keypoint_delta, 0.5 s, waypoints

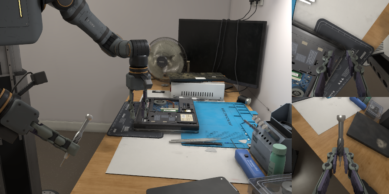R -164 272 517, 66 68 30, 60 -25 -76, 13. L -26 351 925, -1 100 0, -92 -1 -40, 30. Camera 427, 0 30 95, 100 0 0

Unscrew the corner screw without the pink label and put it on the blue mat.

R500500500508497490493503510 L499515501502501500502500500
